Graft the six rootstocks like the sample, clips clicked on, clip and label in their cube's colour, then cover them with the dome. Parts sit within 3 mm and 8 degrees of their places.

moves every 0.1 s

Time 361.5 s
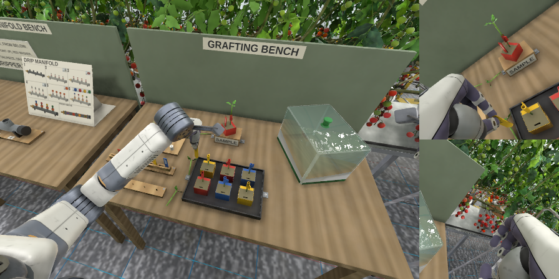C546 R622584325527592529563460567016t517525607i517569608m506543574r490540566l478539560e639568227 L488624363501600505483505402000t515460624i517447626m506456566r490459560l479460554e419617302 E515545

L533539492501499499500
L518531496
L508523497
L502512499
hold
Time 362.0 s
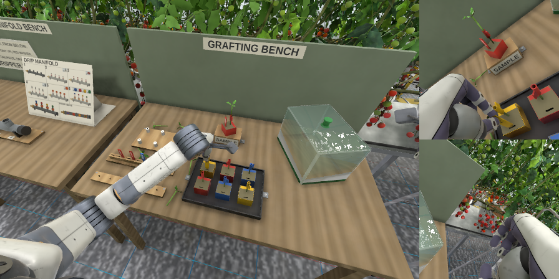C546 R622584325527592529563460567016t517525607i517569608m506543574r490540566l478539560e640568226 L497638361501600505484506401000t515460624i517447626m506456566r490459560l479460554e425623297 E515545

hold
hold
L499500501499500500500
L498501502
L498501502499500499500
L499501501
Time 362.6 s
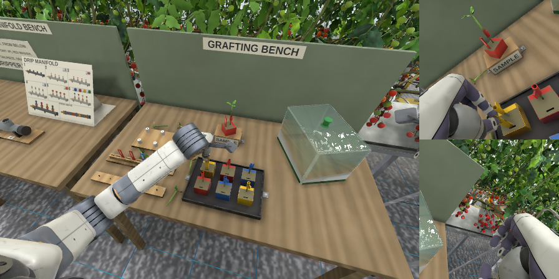C546 R622584325527592529563460567016t517525607i517569608m506543574r490540566l478539560e639568226 L497638361502600504484505401000t515460624i517447626m506456566r490459560l479460554e425623297 E515545

L500502500
L500502500
L500503500
L500504500
L500505500
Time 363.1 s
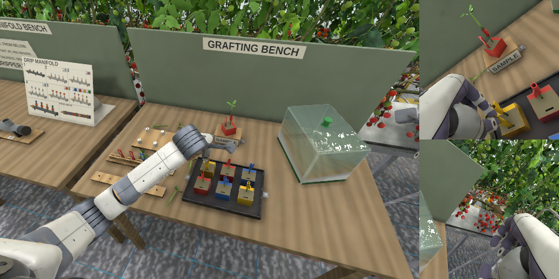C546 R622584325527592529563460567016t517525607i517569608m506543574r490540566l478539560e639568226 L497639362502600504484505401000t515460624i517447626m506456566r490459560l479460554e424623297 E515545

L500505500
hold
hold
hold
L500503500
L500506500
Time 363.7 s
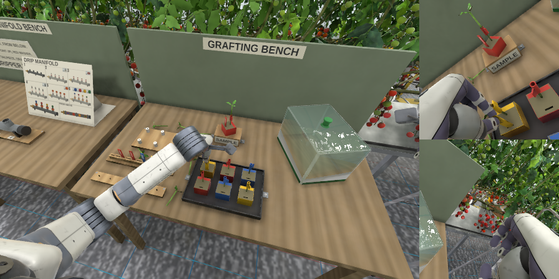C546 R622584325527592529563460567016t517525607i517569608m506543574r490540566l478539560e639568226 L497640362502600504484505401000t515460624i517447626m506456566r490459560l479460554e424624296 E515545

L500508500
L500507500
L500506500
L500504500
hold
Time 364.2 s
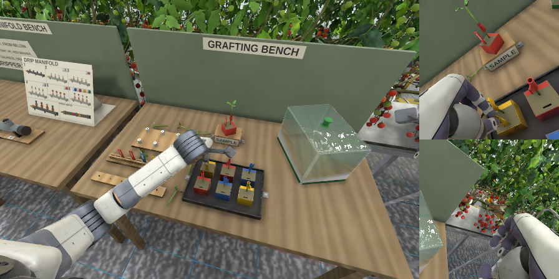C546 R622584325527592529563460567016t517525607i517569608m506543574r490540566l478539560e639568226 L497644362502600504484505401000t515460624i517447626m506456566r490459560l479460554e424624295 E515545

hold
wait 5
L499500500t500497499i500503499
Lt501500500i500501500
Lt500502500i500498500
Lt500504500i500496500
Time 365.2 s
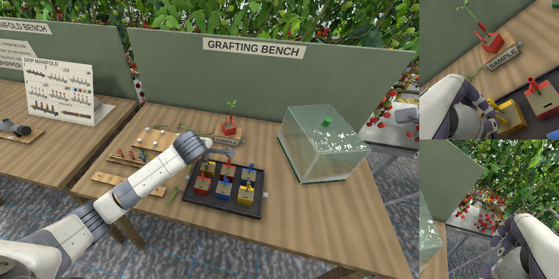C546 R622584325527592529563460567016t517525607i517569608m506543574r490540566l478539560e639568226 L497644362502600504484505401000t515461625i516446626m506456566r490459560l479460554e424624295 E515545

Lt500507499i499492499m500500502r500500502l500500501
Lt500506500i499492500m500500505l500500503
L500501500i498490500m500500505
Lt500501500i498490501m500500505r500500502l500500503
L500499501i498490501m500500502r500500502
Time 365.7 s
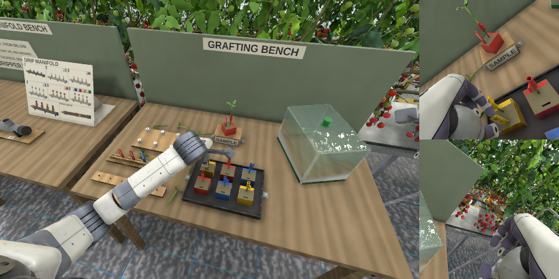C545 R622584325527592529563460567016t517525607i517569608m506543574r490540566l478539560e640568227 L497644361502600504483505401003t515468624i516444623m506456572r490459562l478460557e424624295 E515545

L500494501i498489502m500500502r500500502
L499487500i498489503r500500502l500500501
L498480498i498491502r500500502
L493476497i499494502
L485476498499501501500i500502500r500501501l501501501
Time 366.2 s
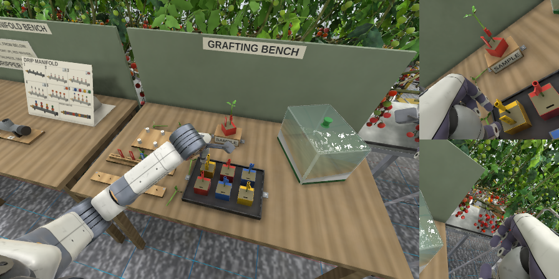C546 R622584325527592529563460567016t517525607i517569608m506543574r490540566l478539560e639568226 L495636360502600504484505401009t515467624i514432626m506456574r490459565l478460559e423623296 E515545

L475480501499502501500i501506499e480489505
L466485505499503501500i501506499e471487501
L459492509499503500500
L454496511498503500500
L452499512498503501500i500501500
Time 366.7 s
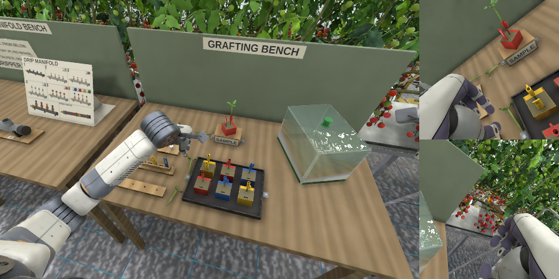C546 R622584325527592529563460567016t517525607i517569608m506543574r490540566l478539560e640568226 L477630363501600502479502402006t515468624i516438625m506456574r490460566l479461559e410617296 E515545

L452501513499503501500
L457506512499503501500
L462510510
L472514507499502500500
L481516505
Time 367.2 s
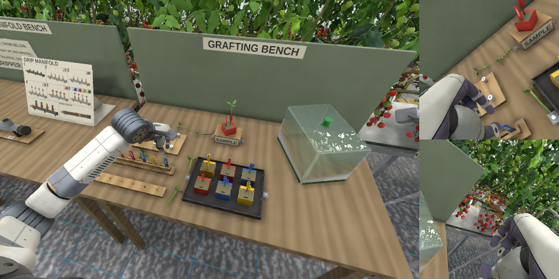C546 R622584325527592529563460567016t517525607i517569608m506543574r490540566l478539560e640568226 L460634368501600500475501403005t515468624i516439625m506456574r490460566l479461559e396612289 E515545

L490516503
L495515501500500501500
L498511500
hold
hold
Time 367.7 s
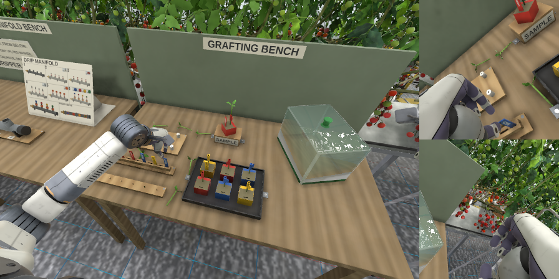C546 R622584325527592529563460567016t517525607i517569608m506543574r490540566l478539560e639568226 L457640368500600500475500403005t515468624i516439625m506456574r490460566l479461559e395613287 E515545

hold
L500503501500501500500
L500506502
L499509502
L499510502
L499510501
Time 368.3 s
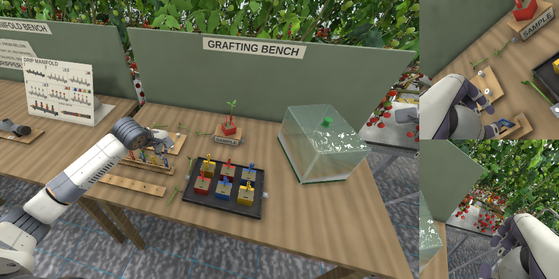C546 R622584325527592529563460567016t517525607i517569608m506543574r490540566l478539560e639568226 L456643369500600500474500403005t515468624i516439625m506456574r490460566l479461559e395613286 E515545

L500511501
L500510500
L500510500
L500509500
L500508500
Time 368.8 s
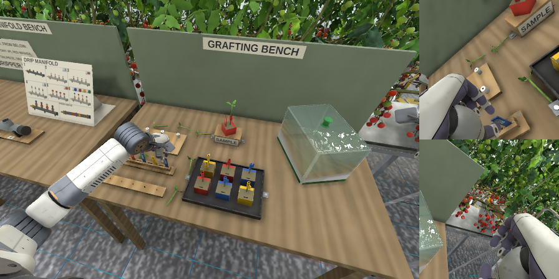C546 R622584325527592529563460567016t517525607i517569608m506543574r490540566l478539560e639568227 L456648369500600500474500403005t515468624i516439625m506456574r490460566l479461559e396614285 E515545

L500506500
hold
L500502500
hold
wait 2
Lt500496500i500505500
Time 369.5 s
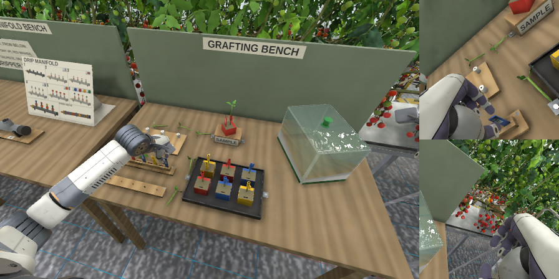C546 R622584325527592529563460567016t517525607i517569608m506543574r490540566l478539560e639568227 L456649369500600500474500403005t515468624i516439625m506456574r490460566l479461559e396615284 E515545

hold
Lt500496500i501505500
Lt500496500i501505500
Li501505500
Lt500496500i500505499
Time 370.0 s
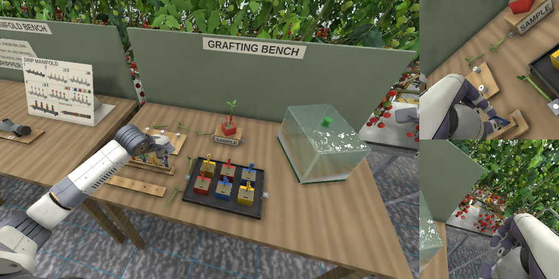C546 R622584325527592529563460567016t517525607i517569608m506543574r490540566l478539560e639568226 L456649369500600500474500403000t515462624i517446626m506456574r490460566l479461559e396615284 E515545

Lt500496500
L500498500t500497499i500504499
L500495500t501495498i501506498m500500497r500500497l500500498
L500490500
L500486500t500494498i501507498m500500497r500500497l501500497
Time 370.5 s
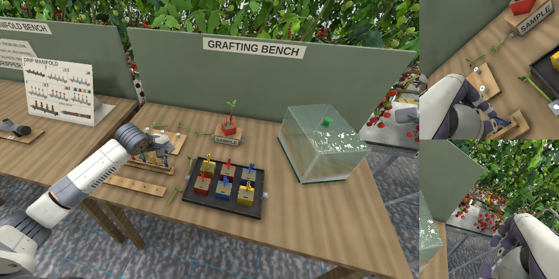C546 R622584325527592529563460567016t517525607i517569608m506543574r490540566l478539560e639568226 L456648369500600500474500403000t515461624i517448626m506456572r490460564l479461558e396614285 E515545

L500484500m500500497r500500497
L500484500m500500497l500500498
L500486500t501494498m500500497r500499498l500499498
L500490500
hold
